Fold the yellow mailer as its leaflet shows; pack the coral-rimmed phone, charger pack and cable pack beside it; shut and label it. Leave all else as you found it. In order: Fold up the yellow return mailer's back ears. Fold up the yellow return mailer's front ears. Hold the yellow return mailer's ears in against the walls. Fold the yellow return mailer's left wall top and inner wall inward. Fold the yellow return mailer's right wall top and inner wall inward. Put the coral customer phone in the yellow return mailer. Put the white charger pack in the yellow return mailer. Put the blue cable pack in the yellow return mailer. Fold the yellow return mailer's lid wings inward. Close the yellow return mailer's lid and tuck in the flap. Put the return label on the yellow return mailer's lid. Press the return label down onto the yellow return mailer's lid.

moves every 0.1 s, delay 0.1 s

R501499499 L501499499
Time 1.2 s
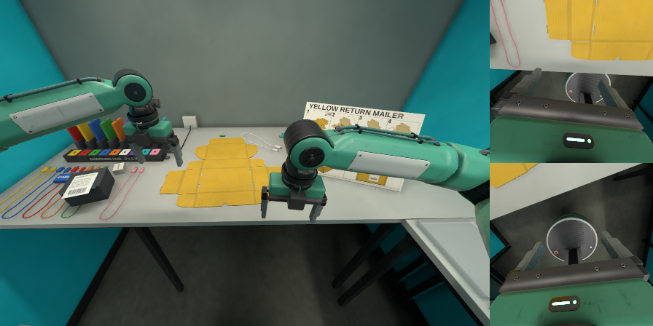C538 R523598314500600500599500489110e615558305 L432585351500600500599500489110e358544297 E506538

R501498499 L501498499
R501494499e500496500 L500494499e501495501
R500489499e500491500 L500489499e501490501
R500485498e500486500 L501484498e501486502
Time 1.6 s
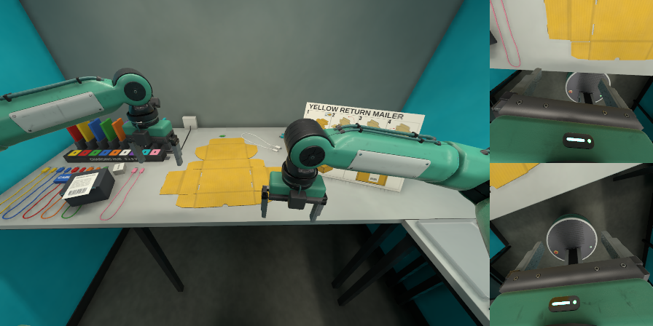C539 R524598314500600500599500489110e615558305 L431585351500600500599500489110e358544297 E506538

R501481498e500482500 L501480498e501481502
R501476499e500478500 L501475499e501477502
R501472499e500476500 L501472499e502476502
R500473499e500477500 L501473499e502477502
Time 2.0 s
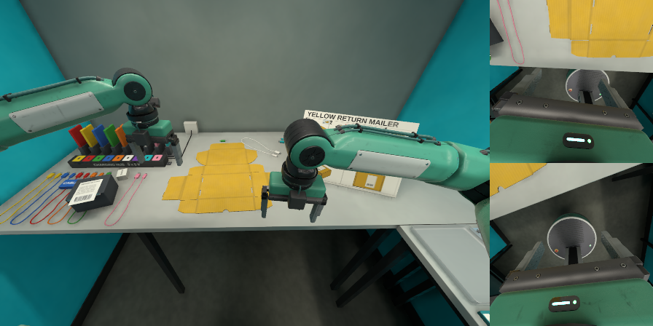C538 R523598314500600500599500489110e615559305 L432584351500600500599500489110e358545297 E506538

R500477499e500479500 L501477499e501479502
R501478499e500479500 L501477499e501479502
R501478499e501479500 L500477498e501478501
R501477499e500479500 L501477498e501478501
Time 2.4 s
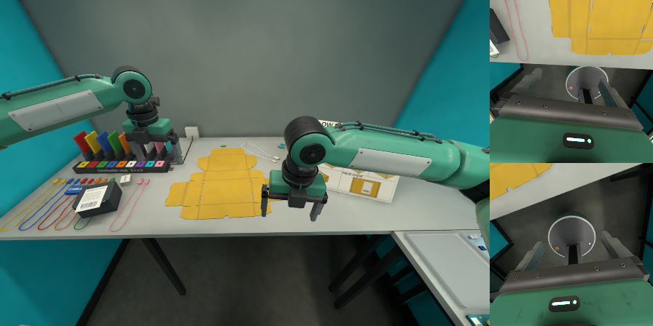C538 R523597314500600500599500489110e615558305 L432583351500600500599500489110e359545297 E506538

R501479498e500481500 L501479499e501480502
R501479499e500480500 L501478499e501479502
R500478499e500479500 L501477499e501478501
R500479499e500481500 L501478499e501480501
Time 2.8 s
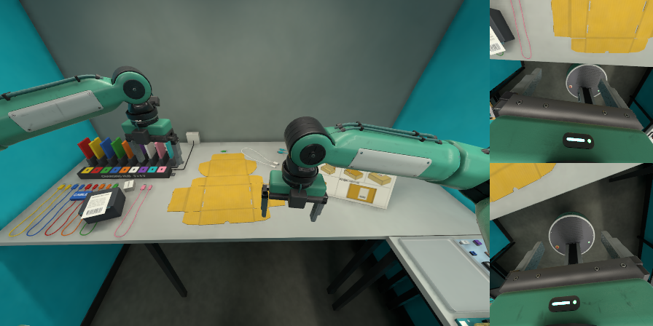C538 R524597314500600500599500489110e615558305 L432584351500600500599500489110e359545297 E506538

R501481498e500483500 L500480498e501482502
R501480499e501482500 L501480498e501481502
R501478499e500480500 L501479499e501479502
R501477499e500479500 L501477499e502478502
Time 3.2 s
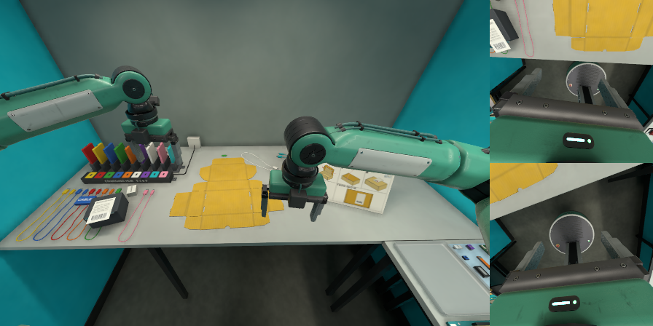C538 R523597314500600500599500489110e615558305 L432584351500600500599500489110e358545297 E506538

R501479498e500480500 L501478499e502479502
R501479498e500481500 L501478498e502480502
R501480499e500481500 L501479498e501481502
R500479499e500480500 L501478499e501479502
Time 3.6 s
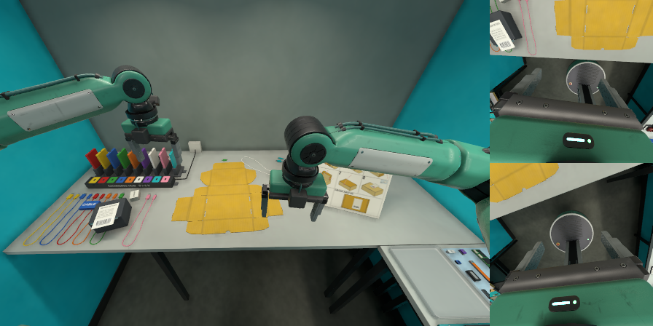C538 R524596313500600500599500489110e615558305 L432583351500600500599500489110e359544297 E506538

R500479499e500480500 L501479499e501478502
R501481499e500481500 L501481499e501479501
R501485498e501484500 L500485498e501483501
R501490498e501490500 L500490498e501489502
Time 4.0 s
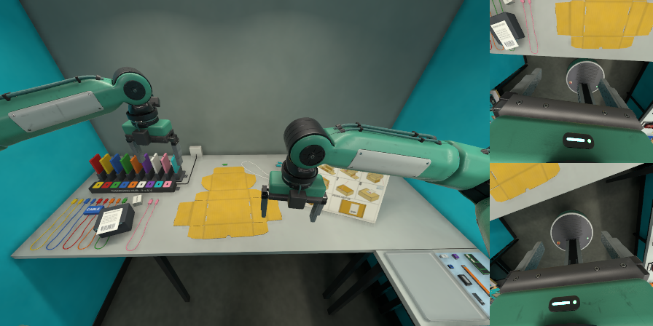C538 R523597314500600500599500489110e615558305 L432584351500600500599500489110e359544297 E506538

L501495499
hold
hold
hold
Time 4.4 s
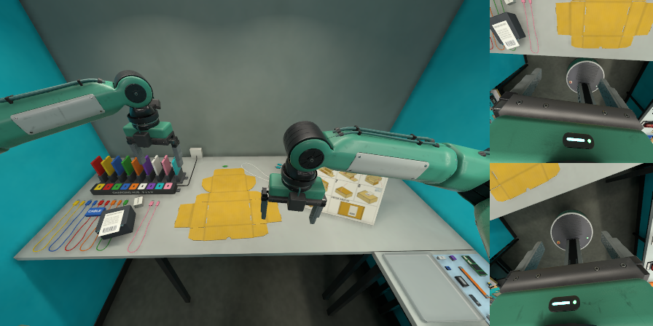C538 R523599314500600500599500489110e615558305 L432586351500600500599500489110e358544297 E506538

hold
E500501
E494515
E485540
E477562
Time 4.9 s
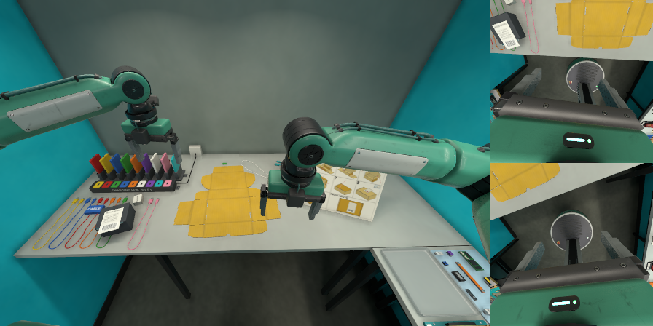C540 R522598314500600500600500490110e614557307 L430585350500600500600500490110e357544295 E506540

E476566
E483548
hold
hold
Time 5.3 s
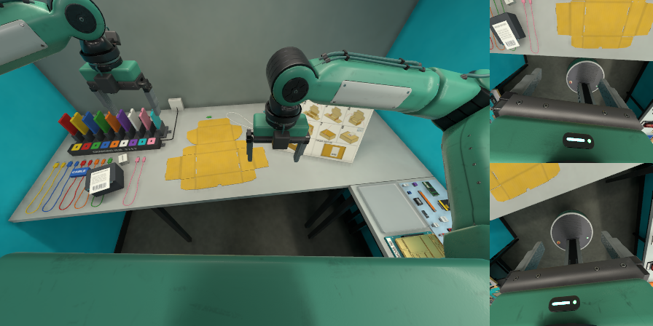C554 R514592319500600500600500499110e606552319 L419579347500600500600500499110e352538285 E500554

hold
hold
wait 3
B505502502
B513505506
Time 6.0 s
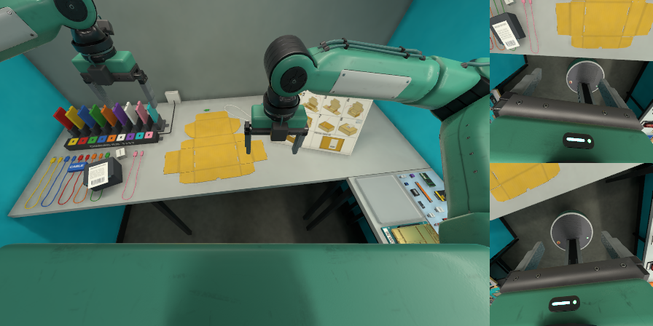C556 R514592319500600500600500500110e605551320 L418578346500600500600500500110e351537284 E500555

B524508510
B533511514
B540514517
B546517520
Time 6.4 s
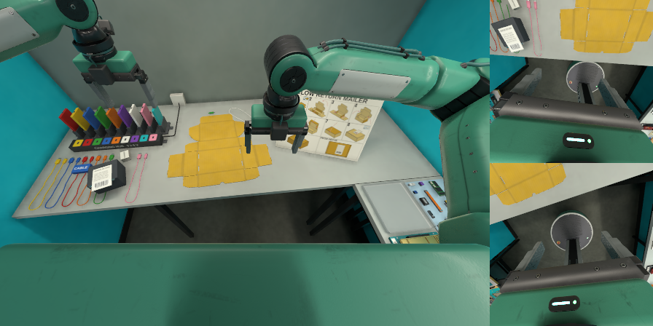C555 R513592320500600501600500500110e605551322 L418578347500600500600500500110e351537286 E500555

B550518522
B551518523
B551518523
B548518521
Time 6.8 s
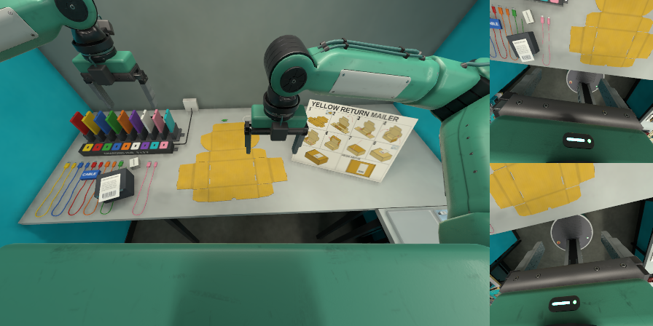C556 R514592319500600500600500500110e605551320 L418578346500600500600500500110e351537284 E500555

B543516519
B537513516
B529510512
B518506508
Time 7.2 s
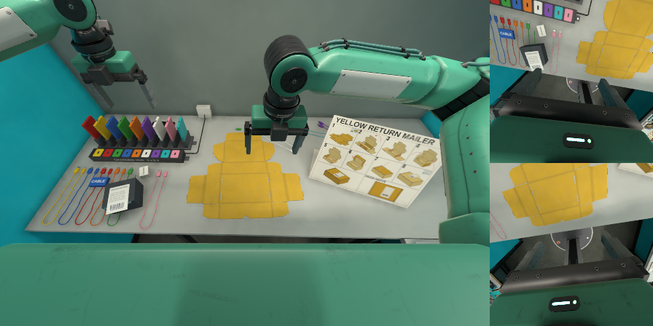C556 R514592318500600500600500500110e605551321 L418579346500600500600500500110e351537284 E500555

B508503504
hold
hold
hold
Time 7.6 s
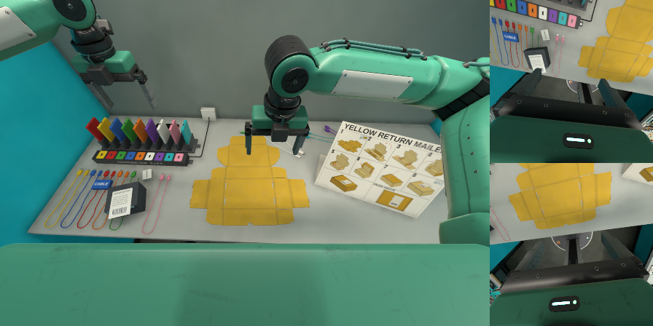C556 R514591318500600500600500500110e606551320 L419578345500600500600500500110e351537283 E500555

hold
R508514508500499500460 L507517503500501500460
R517528514500499500460 L514533502500501500460
R522535517500499500460 L519541502500501500460
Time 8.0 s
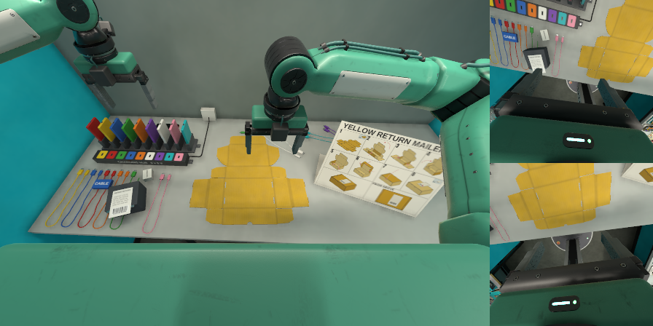C556 R516596321500600500600500501091e610555319 L420583347500600500600500499087e353540286 E500555

R523537518500498500460 L520544502500502500460
R523539518500498500460 L519546502500502500460e510512516
R522539518500498500460 L518546503501501500460
R522538519501498500471 L518545503501501500476
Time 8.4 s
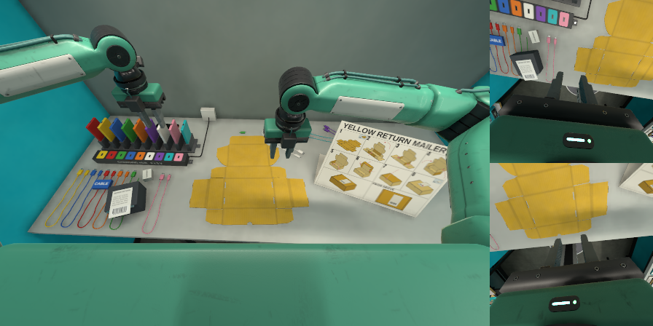C556 R525612330500600500600500503019e617564313 L428603348500600500600500497014e356545293 E500555

R522538519501498500500e515514487 L519546502500502500500
R523539519500498500500 L519547502500502500500
R523539519500498500500 L519546503
R522539519 L519546503500502499500
